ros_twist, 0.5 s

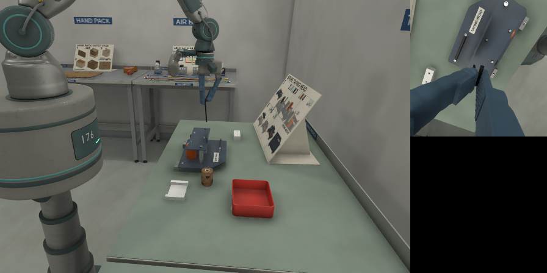R 487 265 1061, 0 0 -100, -98 -21 0, 4. Base. Camera 615 -716 1324, -12 92 -38, 99 13 1

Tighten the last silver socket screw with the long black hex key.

twist: {linear: {x: -0.001, y: 0.039, z: 0.000}, angular: {x: 0.01, y: 0.00, z: 0.45}}
gripper: {position: 0.000}
cmd_vel: {linear: {x: 0.000, y: 0.000}, angular: {z: 0.000}}
